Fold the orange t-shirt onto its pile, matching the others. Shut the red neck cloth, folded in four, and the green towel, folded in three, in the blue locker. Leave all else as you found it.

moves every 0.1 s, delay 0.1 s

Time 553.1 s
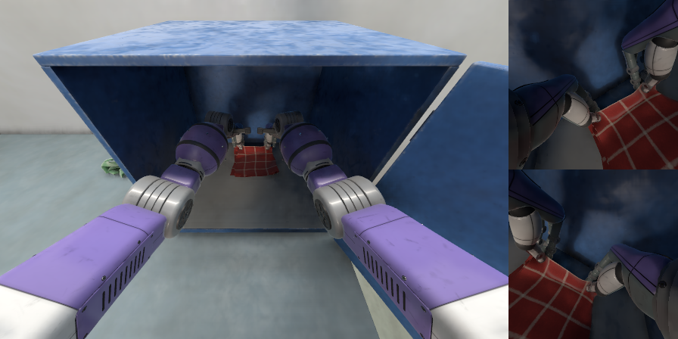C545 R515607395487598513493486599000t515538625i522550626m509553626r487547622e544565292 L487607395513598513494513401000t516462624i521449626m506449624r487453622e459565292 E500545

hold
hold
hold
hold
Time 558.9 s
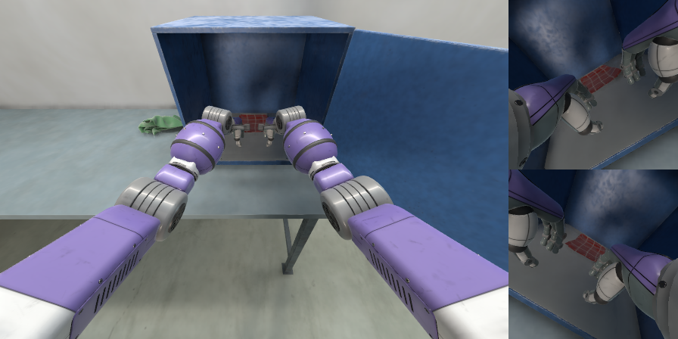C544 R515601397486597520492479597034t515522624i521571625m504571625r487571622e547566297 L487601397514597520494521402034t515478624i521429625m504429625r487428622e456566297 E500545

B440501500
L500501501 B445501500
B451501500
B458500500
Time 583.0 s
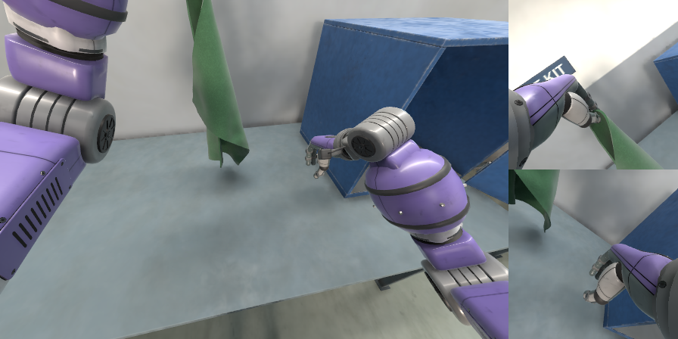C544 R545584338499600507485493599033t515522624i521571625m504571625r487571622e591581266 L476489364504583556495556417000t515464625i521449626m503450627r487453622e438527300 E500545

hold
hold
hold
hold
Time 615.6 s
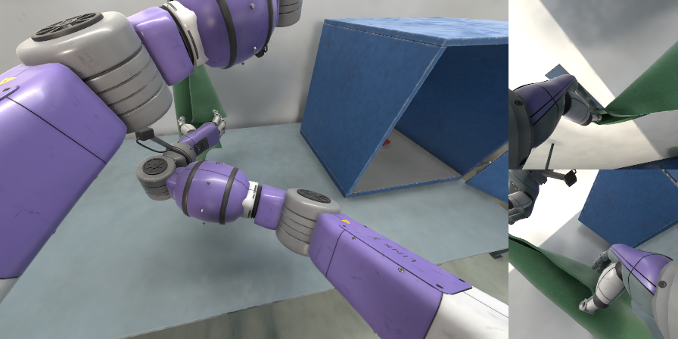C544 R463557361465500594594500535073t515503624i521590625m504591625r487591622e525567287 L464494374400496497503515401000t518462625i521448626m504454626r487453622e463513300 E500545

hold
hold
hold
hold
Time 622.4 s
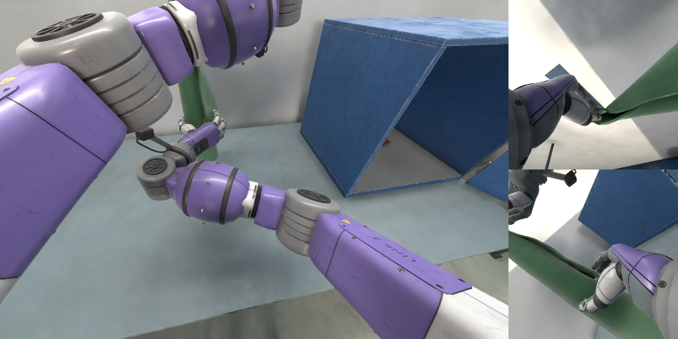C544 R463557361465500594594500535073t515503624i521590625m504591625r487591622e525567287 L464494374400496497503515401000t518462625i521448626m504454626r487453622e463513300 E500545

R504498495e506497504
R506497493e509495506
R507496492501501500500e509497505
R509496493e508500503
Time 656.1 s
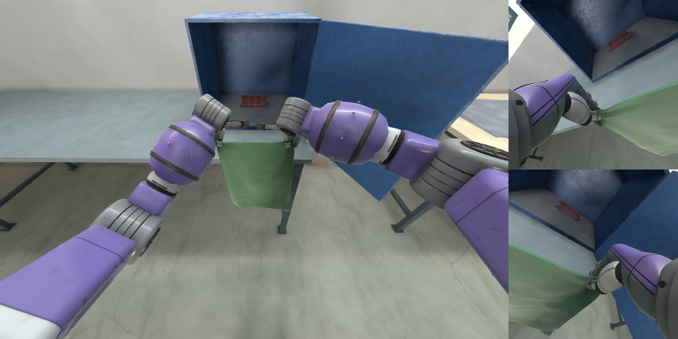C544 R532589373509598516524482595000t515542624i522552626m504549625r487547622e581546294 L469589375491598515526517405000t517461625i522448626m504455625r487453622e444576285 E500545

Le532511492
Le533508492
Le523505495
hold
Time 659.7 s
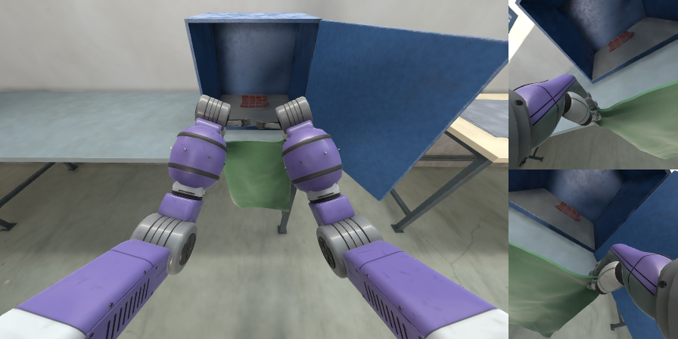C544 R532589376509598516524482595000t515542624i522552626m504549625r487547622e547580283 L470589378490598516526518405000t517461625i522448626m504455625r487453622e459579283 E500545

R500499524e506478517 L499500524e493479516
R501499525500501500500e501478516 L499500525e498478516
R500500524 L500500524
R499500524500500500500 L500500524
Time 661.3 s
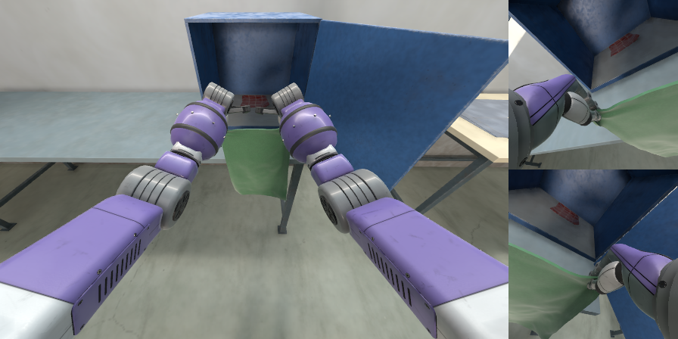C544 R531589394510598515525483595000t515542624i522552626m504549625r487547622e546563294 L469589396490598515526518405000t517461625i522448626m504455625r487453622e458561295 E500545

hold
hold
hold
hold
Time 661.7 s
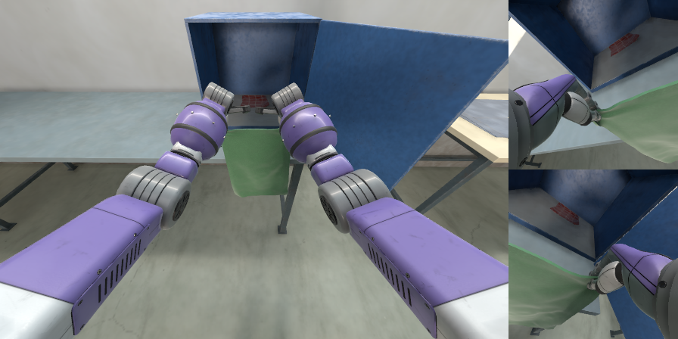C544 R531589394510598515525483595000t515542624i522552626m504549625r487547622e546563294 L469589396490598515526518405000t517461625i522448626m504455625r487453622e458561295 E500545

hold
hold
hold
hold
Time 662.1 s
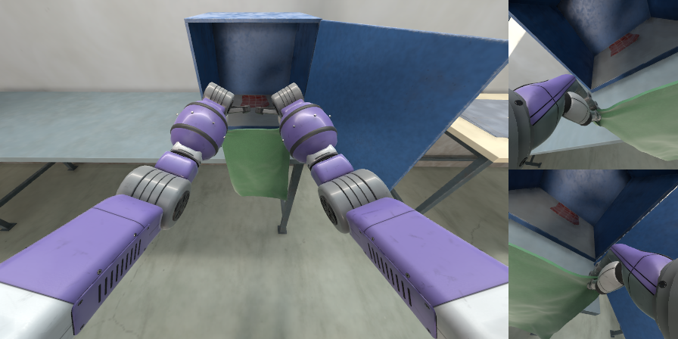C544 R531589394510598515525483595000t515542624i522552626m504549625r487547622e546563294 L469589396490598515526518405000t517461625i522448626m504455625r487453622e458561295 E500545

hold
B502500500
B508500500
B518501500
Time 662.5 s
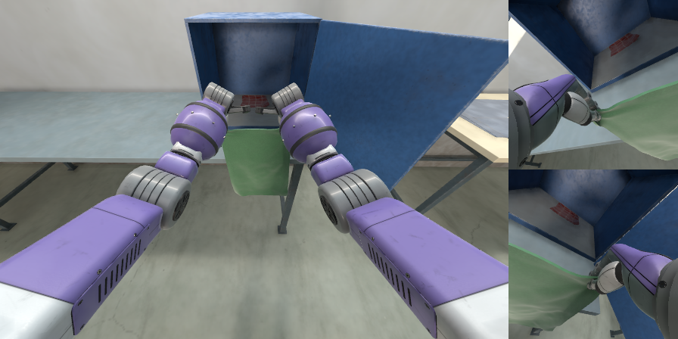C544 R531589395510598515525483595000t515542624i522552626m504549625r487547622e546563295 L469589396490598516526518405000t517461625i522448626m504455625r487453622e458561295 E500545

B529502499
B539502499
B547502499
B554502499
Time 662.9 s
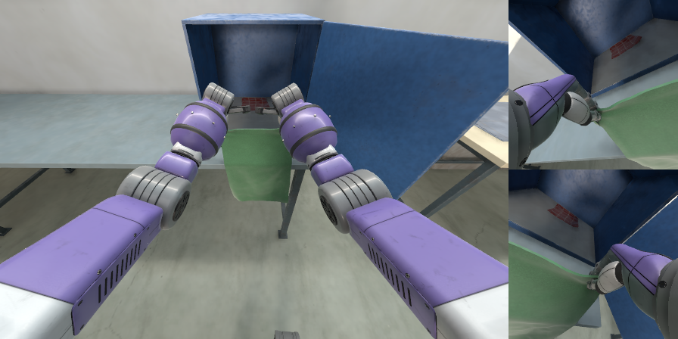C544 R531589395510598515525483595000t515542624i522552626m504549625r487547622e546563295 L469589396490598516526518405000t517461625i522448626m504455625r487453622e458561295 E500545

B560502498
B564503498
B568503498
B567503499
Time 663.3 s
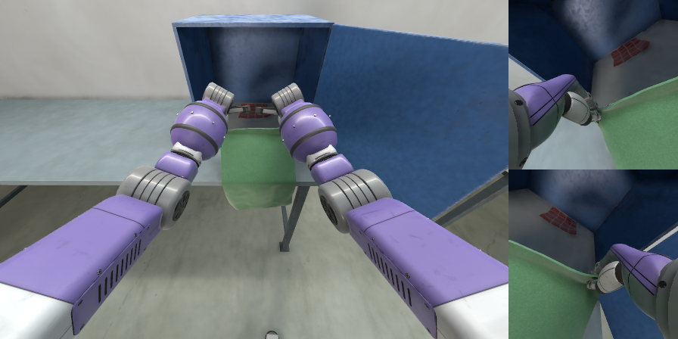C544 R531589395510598515525483595000t515542624i522552626m504549625r487547622e546563295 L469589396490598516526518405000t517461625i522448626m504455625r487453622e458561295 E500545

B568503499
B566503498
B562502498
B557502499
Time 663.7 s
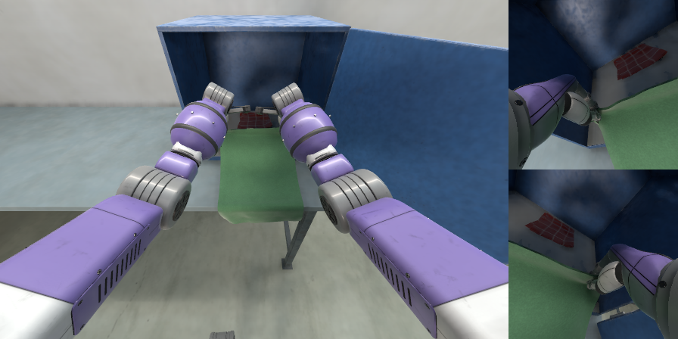C544 R531589394510598515525483595000t515542624i522552626m504549625r487547622e546563294 L469589396490598515526517405000t517461625i522448626m504455625r487453622e458561295 E500545

B551502499
B542502499
B533502499
B524501499
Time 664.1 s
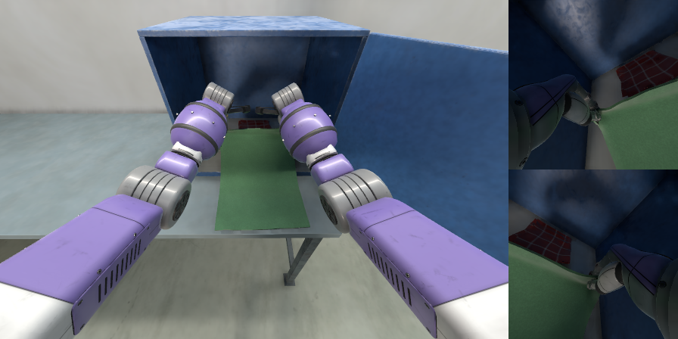C545 R531589394510598515525483595000t515542624i522552626m504549625r487547622e546562294 L469590396490598515526517405000t517461625i522448626m504455625r487453622e458561294 E500545

B513501500
hold
hold
hold
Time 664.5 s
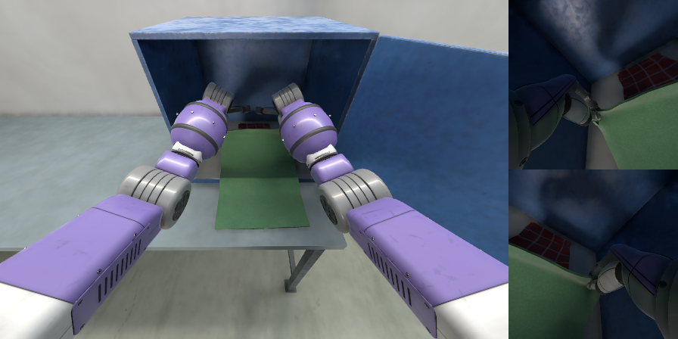C545 R531589394510598515525483595000t515542624i522552626m504549625r487547622e546562294 L469590396490598515526517405000t517461625i522448626m504455625r487453622e458561294 E500545

hold
hold
hold
hold
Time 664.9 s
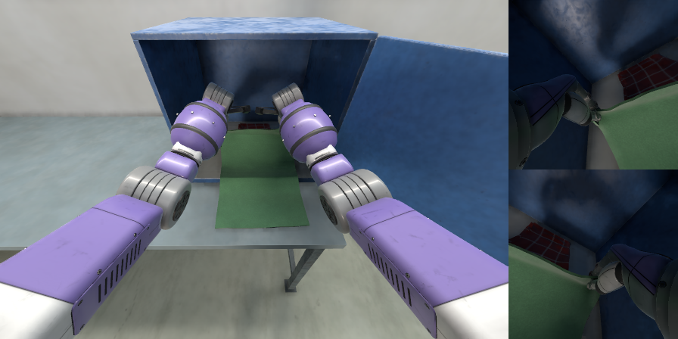C544 R531589394510598515525483595000t515542624i522552626m504549625r487547622e546563294 L469589396490598515526517405000t517461625i522448626m504455625r487453622e458561295 E500545

hold
B507500500
B522500500
B537501500
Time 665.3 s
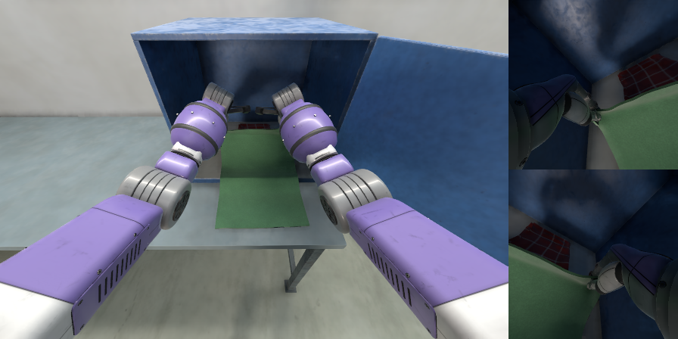C544 R531589395510598515525482595000t515542624i522552626m504549625r487547622e546563295 L469589397490598516526518405000t517461625i522448626m504455625r487453622e458561296 E500545

B544501500
B543501500
B531501500
B513501500
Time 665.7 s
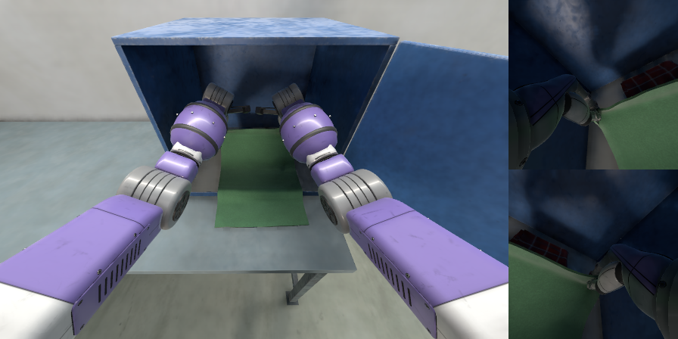C545 R532590394510598515525483595000t515542624i522552626m504549625r487547622e546562293 L469590396490598515526517405000t517461625i522448626m504455625r487453622e458561294 E500545

hold
hold
hold
hold
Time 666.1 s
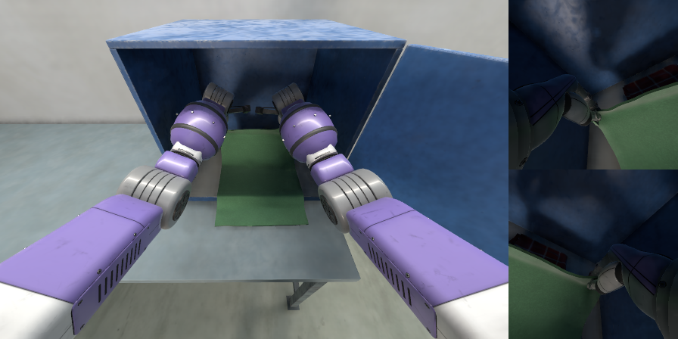C544 R531589395510598515525483595000t515542624i522552626m504549625r487547622e546563295 L469589397490598516526518405000t517461625i522448626m504455625r487453622e458561296 E500545

hold
hold
hold
hold
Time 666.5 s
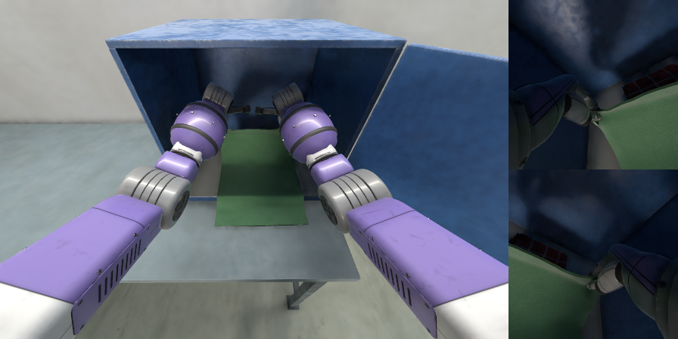C544 R531589394510598515525483595000t515542624i522552626m504549625r487547622e546563295 L469589396490598515526518405000t517461625i522448626m504455625r487453622e458561295 E500545

hold
R501501497501500500500 L501501496501500500500
R501501492502499499500 L501501491502500501500
R502502487502499499500 L502503486502501501500
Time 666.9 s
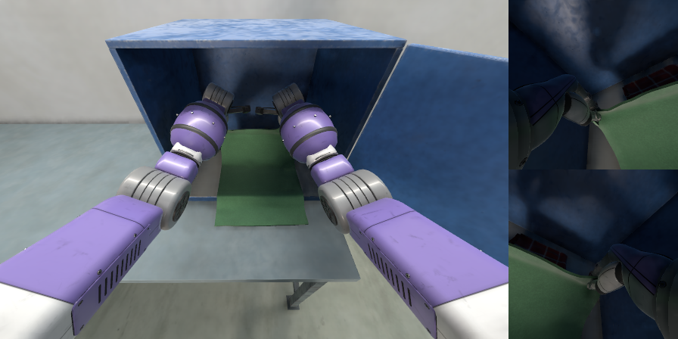C544 R532589394510598516525482595000t515542624i522552626m504549625r487547622e546564294 L470589396490598516526518405000t517461625i522448626m504455625r487453622e458562294 E500545

R502503485503499500500 L502503483503501501500
R503505484503498500500e516520487 L502504481503501501500e488523487
R503505484504498499500e521516488 L503504481503501501500e483519488
R503505485504498499500e522514489 L503505482503501501500e481515489
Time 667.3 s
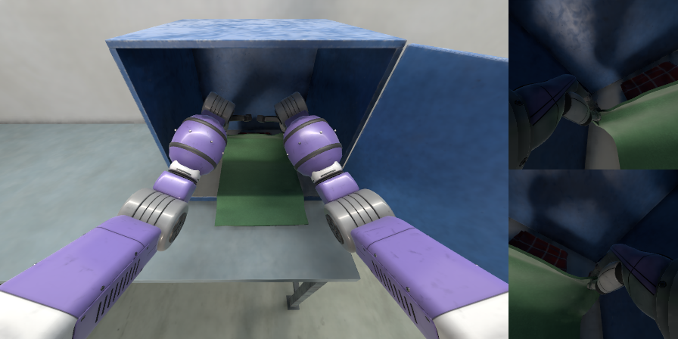C544 R532590388510597520522478595000t515542624i522552626m504549625r487547622e551572289 L471590389489597521525523406000t517461625i522448626m504455625r487453622e455572289 E500545

R503506485504498500500e518514487 L502506482504502501500e480514488
R503507485504498500500e515516485 L502506482505502500500e478514487
R502507485505498500500 L502507483505502500500e478512487
R502508484506497500500 L502509483505503500500e481514485
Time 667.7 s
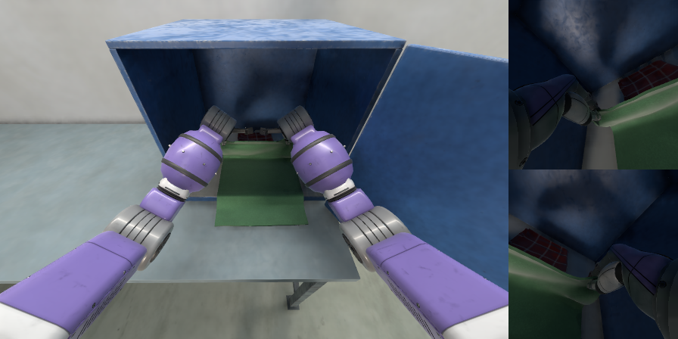C544 R534593382510596527519471594000t515542624i522551626m504549625r487547622e559579283 L472592381488595528522530407000t518461625i522447626m504455625r487453622e446578284 E500545

R503507485506497500500 L502508483506503500500e487516482
R503510485506497500500 L502509482506503500500e492519478
R502509487506497500500 L501509484506503500500e494517479
R502508489505498500500 L500508487505502500500
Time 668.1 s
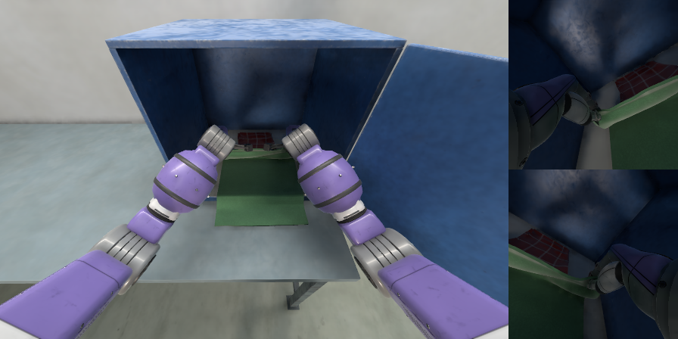C544 R534596375509593536515463592000t515542624i522551626m504549625r487547622e565586275 L473596374490593536518538409000t518461625i522447626m504455625r487453622e440585276 E500545

R501506492503498500500 L500506490503502500500
R501503496502499500500 L501503495
hold
R500500500
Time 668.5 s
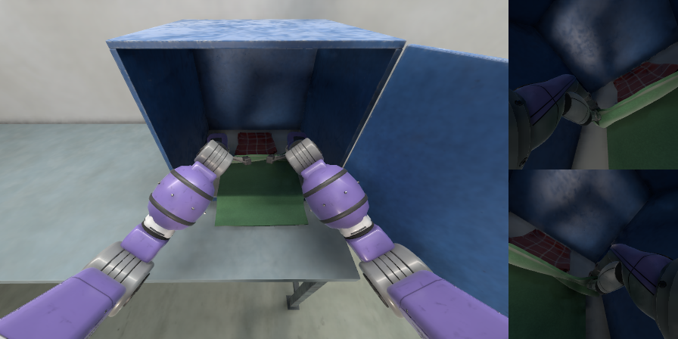C544 R535599372508591542512458590000t515542624i522551626m504549625r487547622e568590270 L473598370491591541515542411000t518461625i522447626m504455625r487453622e438589271 E500545

hold
hold
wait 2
R500502498501500500500 L500502497502500500500
R501504494503499500500 L500504493503501500500
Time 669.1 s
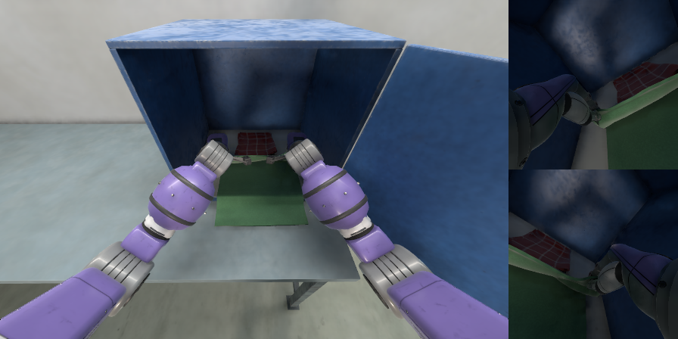C544 R535599372508590542513457590000t515542624i522551626m504549625r487547622e568590270 L473598370491590542515543411000t518461625i522447626m504455625r487453622e438589271 E500545

R501506490505498500500 L500507489504502500500
R502508488506497500500 L500508487506503500500
R502509488506497500500 L500509486507503501500
R501509488506497500500 L501510486506503501500
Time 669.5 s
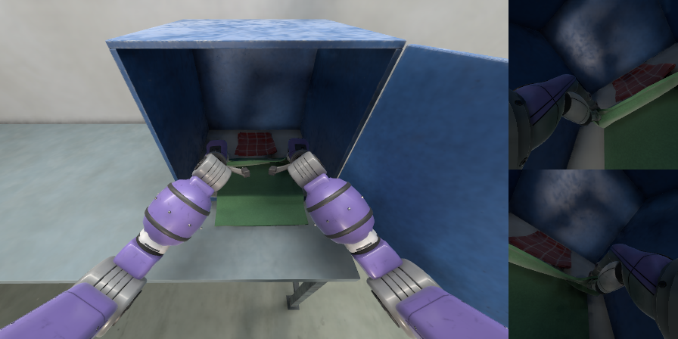C544 R535601368506587549510451587000t515542624i522551626m504549625r487547622e571593264 L474601365492587548512549414000t518461625i522447626m504455625r487453622e435593265 E500545

R501510488506497500500 L501510486506503500500
R501510488507497500500 L501510486507503500500
R501510488508497499500 L500510487508503500500
R501510487508497499500 L500511487508502501500
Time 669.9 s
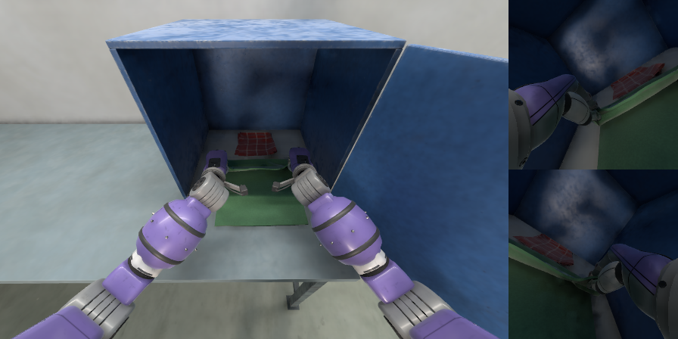C544 R536605363504582557506443582000t515542624i522551626m504549625r487547622e574596256 L474605359494582557508558419000t518460625i522447627m504455625r487453622e432596256 E500545

R501509490506498500500 L500509489506502501500
R501506494504499500500 L500506492504502500500
R500504497503499500500 L499504497
L499502499501500500500
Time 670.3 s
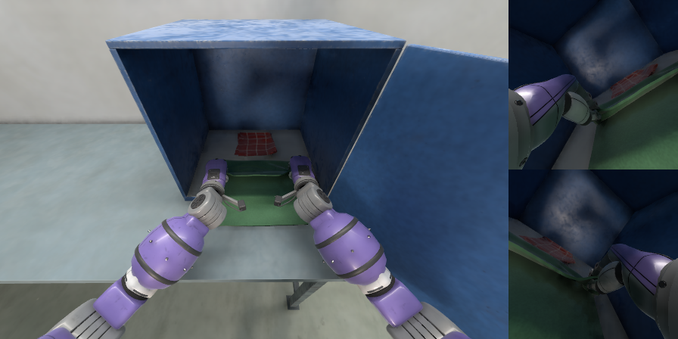C544 R536608359503577564503436577000t515542624i522551626m504549625r487547622e575599248 L474609355496577564505564423000t518460625i522447627m504455625r487453622e430599248 E500545

R500500500500500500500
R501500500
hold
hold
R500500500
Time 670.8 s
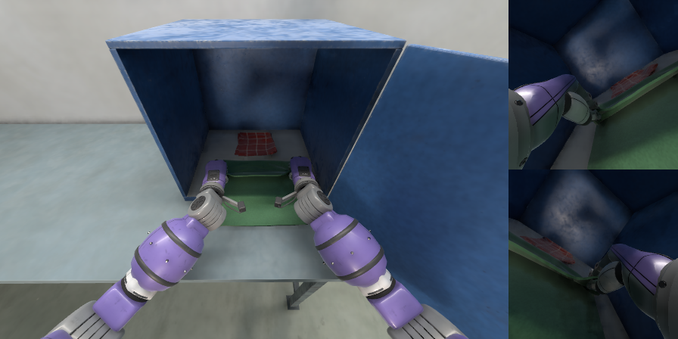C544 R536609359502577564503436577000t515542624i522551626m504549625r487547622e575599247 L474609355496577564505564424000t518460625i522447627m504455625r487453622e430599247 E500545

Rt507541474r500501500 Lt504457474m501511493
Rt504530484i497482491m501494495r500505500 Lt502469484i497521490m501503496r500495500
Rt502505496i499502499m500507499r500510500 Lt499493495i498502497m500488500r499485501
Rt500487500i499510499m500517501r499521502 Lt497511500i499487500m499483501r500483500
Rt500483500i499516499m500515500r500516501 Lt497515500i499487498m499485500r501488500
Rt500481501i498514498m500514500r500511499 Lt497517501i500487498m499482501r501492499
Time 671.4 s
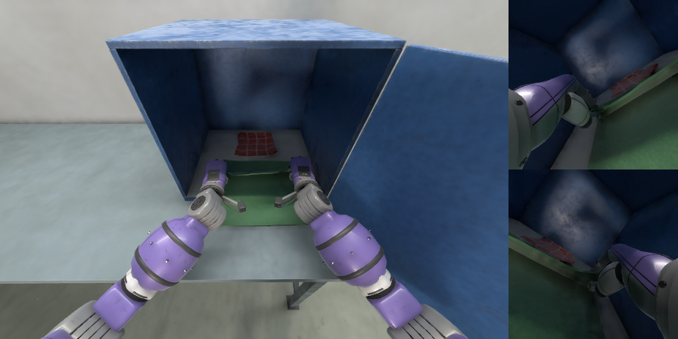C544 R536609359503577564503436577006t515538623i522557625m504560625r487561623e575599247 L474609355496576564505564424006t516463623i521440626m504443625r487438622e430599248 E500545

Rt500491501i499508500m500505500 Lt499508500i500495499m500491500
Rt500499500i500501500m500501500 Lt500501500i500499500m500496501
Li500502501
Rt500502500 Lm500502500
Lm500501500
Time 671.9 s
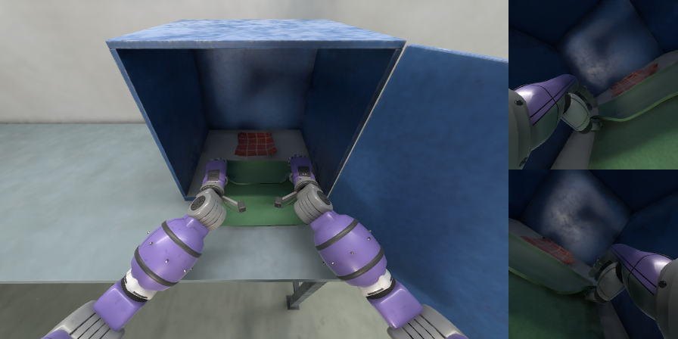C544 R536609359503577564503436577026t515526624i521567625m504567625r487568621e575599247 L474609355496576564505564424026t515474624i521433625m504432625r488433621e430599248 E500545

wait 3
R500499498499500500500 L500499498499500500500
R499497495498501500500 L500497495498499500500
R499496491498502500500 L500496492498498500500e497499500
R499496489497502500500 L500495491497498500500e497499500
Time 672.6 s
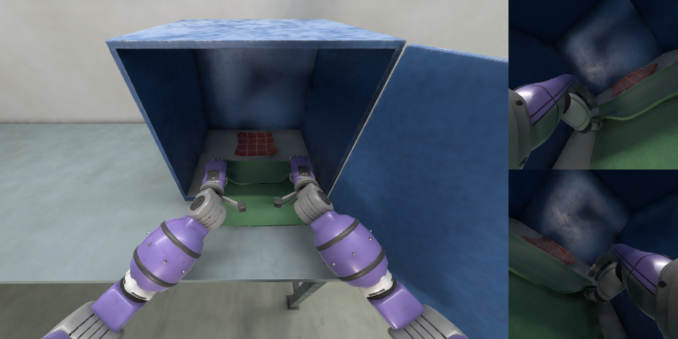C544 R536608358503578563504437578025t515527624i521567625m504567625r487568621e576599247 L474608354495578563506563423025t515473624i521433625m504433625r488433621e430599247 E500545

R499496491 L499495492497499500500
R499496494498501500500 L500497494498499500500
L500498497499499500500
R500499499
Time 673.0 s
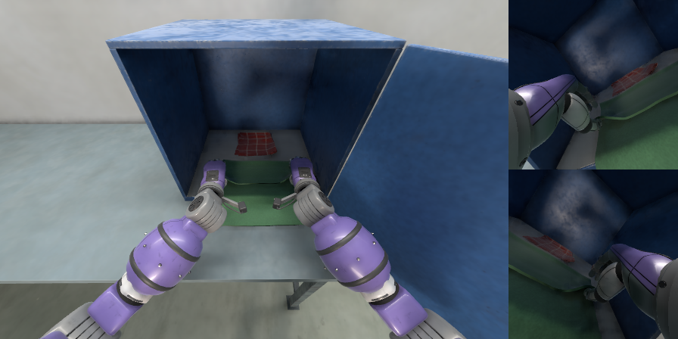C544 R536606354504580560506440580025t515527624i521567625m504567625r487568621e576600246 L474606351494580560508560421025t515473624i521433625m504433625r488433621e429599247 E500545

hold
hold
R500500500 B499500500
B490500500
B475499500
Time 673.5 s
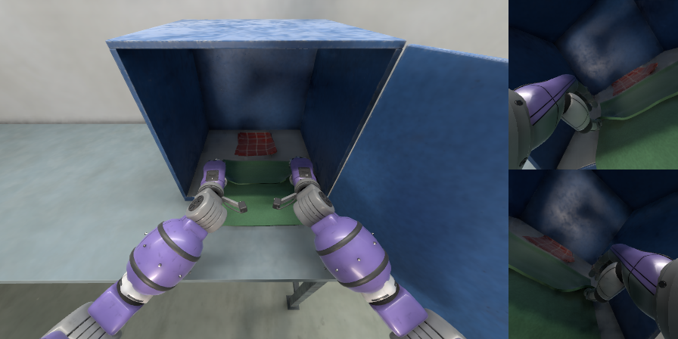C544 R536606354504580560506440580025t515527624i521567625m504567625r487568621e576600246 L474606351494580560508560421025t515473624i521433625m504433625r488433621e429599247 E500545

B461498500
B454498500
B457498500
B468498500
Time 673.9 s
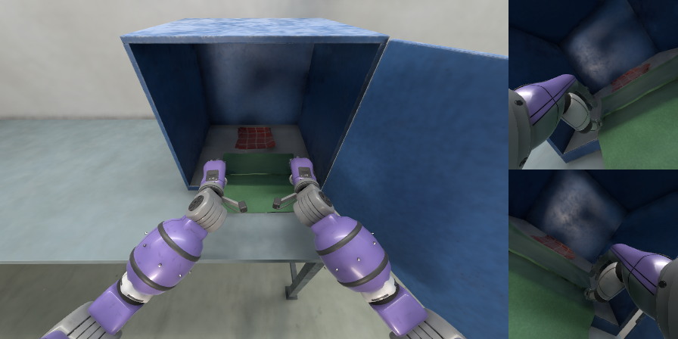C544 R536606354504580560506440580025t515527624i521567625m504567625r487568621e576600246 L474606351494580560508560421025t515473624i521433625m504433625r488433621e429599247 E500545

B485499500
hold
hold
hold
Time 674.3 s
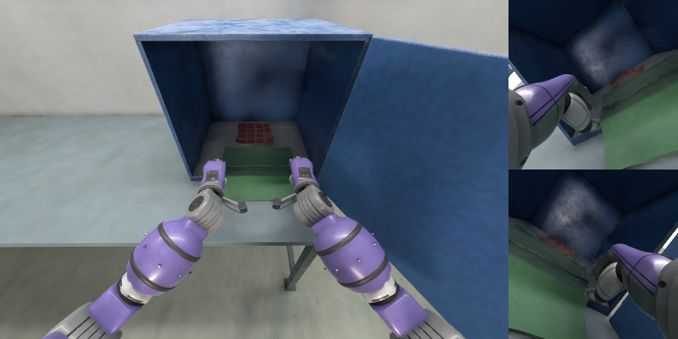C544 R535606354504580560506440580025t515527624i521567625m504567625r487568621e576600246 L474606351494580560508560421025t515473624i521433625m504433625r488433621e429599248 E500545

hold
hold
hold
hold
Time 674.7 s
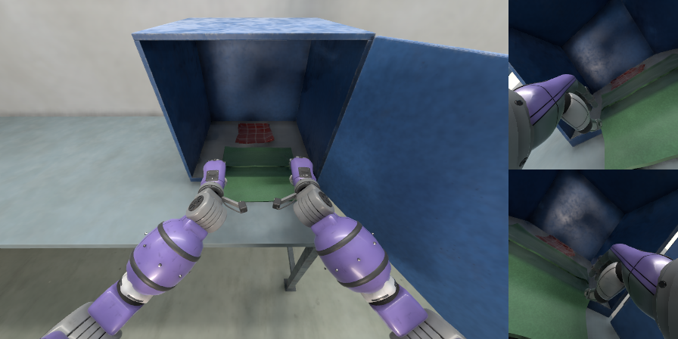C544 R536606354504580560506440580025t515527624i521567625m504567625r487568621e576600246 L474606351494580560508560421025t515473624i521433625m504433625r488433621e429599247 E500545

hold
hold
Re488506494
Re474512488
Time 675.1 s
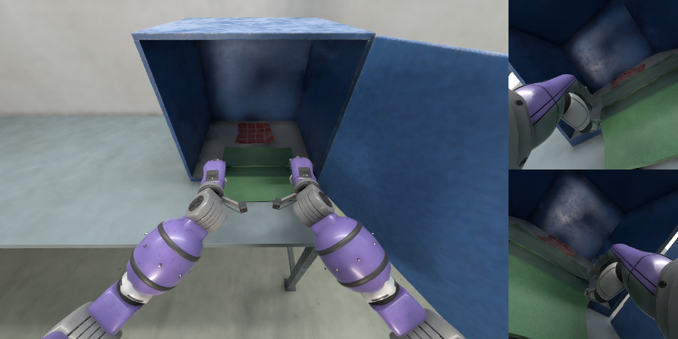C544 R536606354504580560506440580025t515527624i521567625m504567625r487568621e576600246 L474606351494580560508560421025t515473624i521433625m504433625r488433621e429599247 E500545

Re466513485
Re464510486
R500500500e463508488
Re463506489
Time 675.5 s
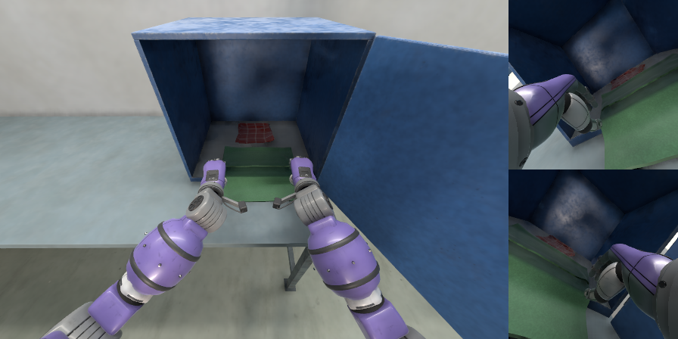C544 R536606354504580560506440580025t515527624i521567625m504567625r487568621e563604240 L474606351494580560508560421025t515473624i521433625m504433625r488433621e429599247 E500545

Re471503492
hold
hold
hold
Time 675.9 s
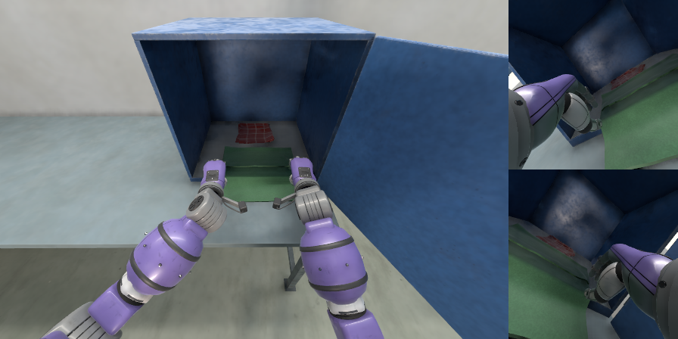C544 R536606354504580560506440580025t515527624i521567625m504567625r487568621e552606237 L474606351494580560508560421025t515473624i521433625m504433625r488433621e429599247 E500545

hold
R500500498498500500500t500498500i500502500m500502500r500502500 L500500499498500500500t500501500i500498500m500499500r500498500
R500499496495499501500t500496500i500504500m500505500r500504500e510499504 L501500498495501499500t500505500i500495500m500496500r500495500
R500499494493499501500t500496500e519498509 L502499497492501499500
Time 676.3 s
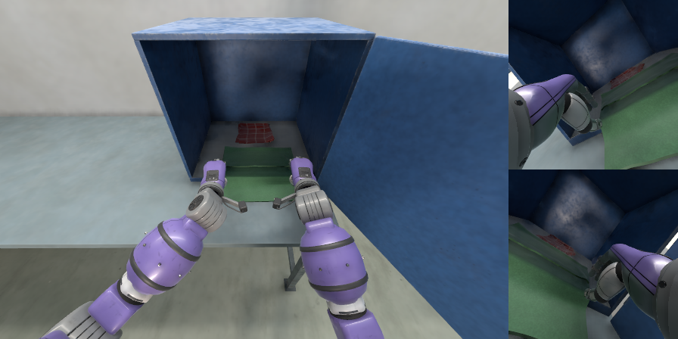C544 R536606353504581558506442581027t515526624i521568625m504568625r487569621e552606237 L474607350494581558508559419026t515474624i521432625m504433625r488432621e429599247 E500545

R500499493491499501500e524496512 L502498496491501499500
R501499493489499501500e523494514 L502499495490501499500t500501500
R501499493489498501500e522493515 L501499496489502499500m500499500
R500499494489498501500e521492516 L502499496489502498500
